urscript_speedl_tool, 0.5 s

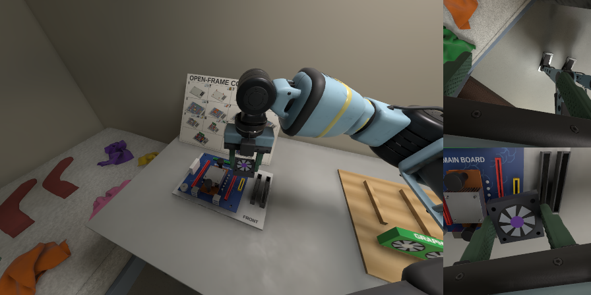R 64 314 283, 0 100 -1, 99 -1 -17, 57. L -491 341 54, 0 100 -1, 99 0 17, 110. Base. Camera 444, 0 66 75, 100 0 0

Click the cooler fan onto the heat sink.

speedl(in_tool([0.010, -0.159, 0.039, 0.00, 0.01, 0.36]), a=5) # right
rq_move(143) # right
speedl(in_tool([0.000, 0.000, 0.000, 0.00, 0.00, 0.00]), a=5) # left
rq_move(0) # left
set_base([0.000, 0.000, 0.000])
